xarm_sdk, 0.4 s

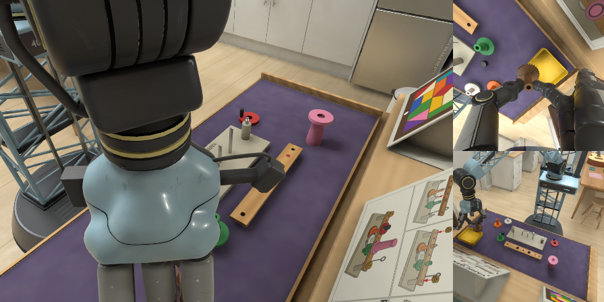R 816 -354 970, 1 -1 -100, 57 -82 2, 12, tips 0 -19 175, 30 102 174, 0 17 177, -30 99 175. Camera 934 -464 1277, -35 67 -65, 87 49 4
arm.set_servo_cartesian([815.9, -353.9, 970.3, 178.9, -0.1, 35.0])
arm.set_gripper_position(70)
arm.move_thumb(0.0, -19.0, 175.3)
arm.move_index(30.3, 101.7, 174.2)
arm.move_middle(0.0, 16.8, 177.4)
arm.move_ring(-30.3, 99.2, 175.0)

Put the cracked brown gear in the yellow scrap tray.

arm.set_servo_cartesian([836.1, -416.9, 929.0, 178.4, -0.2, 26.1])
arm.set_gripper_position(2)
arm.move_thumb(0.0, -9.2, 170.9)
arm.move_index(30.3, 107.6, 169.8)
arm.move_middle(0.0, 1.9, 170.7)
arm.move_ring(-30.3, 99.0, 175.1)
